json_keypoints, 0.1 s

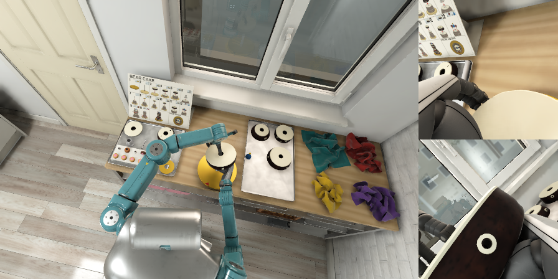R 577 2 185, 48 88 -7, 88 -48 -1, 48, tips 13 4 125, 15 90 126, 6 44 72. L 596 36 218, -19 -36 -91, -44 -80 40, 74, tips 15 -2 124, 24 -91 125, 6 -91 125. Base. Camera 74 -90 1263, 47 15 -87, 42 -90 7
{"right": {"points": [519.6, -103.7, 194.1, 546.7, 17.8, 185.6, 606.5, -14.7, 185.0], "thumb": [13.5, 3.8, 124.7], "index": [14.6, 89.9, 125.7], "middle": [6.1, 43.7, 72.4]}, "left": {"points": [618.1, 78.7, 327.3, 574.8, -1.9, 236.5, 616.2, 73.5, 198.5], "thumb": [15.2, -2.2, 124.4], "index": [23.9, -91.5, 124.7], "middle": [6.4, -91.2, 125.3]}, "base": [0.0, 0.0, 0.000]}

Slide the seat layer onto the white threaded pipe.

{"right": {"points": [516.8, -102.2, 190.3, 544.0, 19.2, 181.5, 603.6, -13.2, 181.0], "thumb": [15.7, 3.5, 124.8], "index": [15.4, 89.6, 125.8], "middle": [6.1, 43.8, 72.5]}, "left": {"points": [615.9, 79.6, 322.4, 572.2, 0.0, 231.2, 613.0, 74.7, 193.8], "thumb": [15.2, -2.3, 124.4], "index": [23.0, -90.2, 125.6], "middle": [6.4, -90.9, 125.3]}, "base": [0.0, -0.1, 0.000]}
